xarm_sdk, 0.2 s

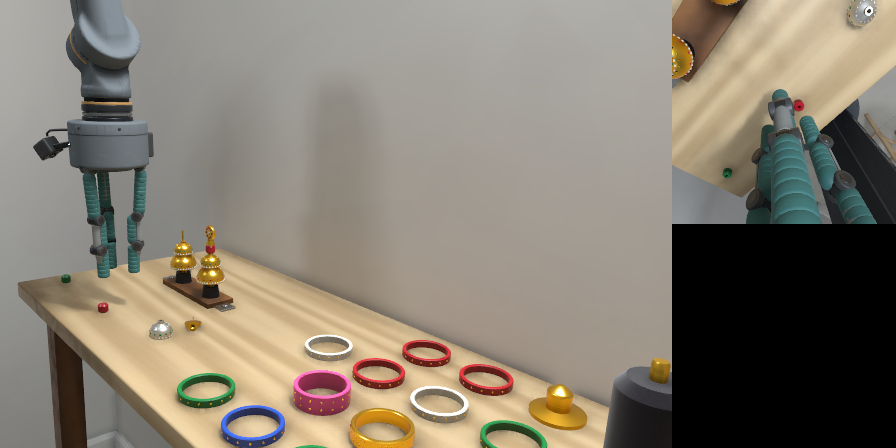R 407 -125 66, 1 0 -100, -9 -100 0, 32. Base. Camera 98 -906 309, 67 71 -22, 74 -68 4
arm.set_servo_cartesian([406.6, -124.7, 65.6, 179.8, -0.6, -5.0])
arm.set_gripper_position(212)
base.move(0.0, 0.0, 0.0)

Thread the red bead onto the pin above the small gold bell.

arm.set_servo_cartesian([388.1, -129.3, 52.2, 179.9, -0.4, -5.0])
base.move(0.0, -0.2, 0.0)
